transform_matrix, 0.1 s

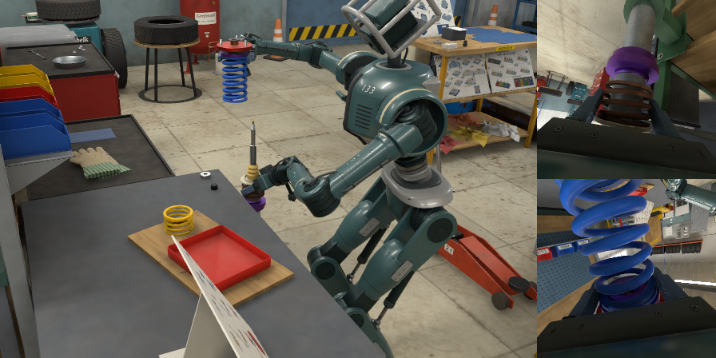R 458 -298 1162, 31 95 -2, -95 31 -1, 85. L 414 -158 758, 50 -63 -60, 78 63 -1, 77. Base. Camera 680 1502 1602, -17 -88 -43, -98 18 2
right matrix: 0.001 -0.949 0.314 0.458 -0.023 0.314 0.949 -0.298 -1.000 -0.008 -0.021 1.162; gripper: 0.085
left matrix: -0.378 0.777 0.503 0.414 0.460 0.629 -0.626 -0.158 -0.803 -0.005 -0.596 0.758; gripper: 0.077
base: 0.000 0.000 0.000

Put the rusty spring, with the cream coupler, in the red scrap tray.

right matrix: 0.006 -0.949 0.314 0.456 -0.016 0.314 0.949 -0.297 -1.000 -0.011 -0.013 1.167; gripper: 0.071
left matrix: -0.374 0.778 0.504 0.413 0.458 0.628 -0.629 -0.159 -0.806 -0.004 -0.592 0.797; gripper: 0.069
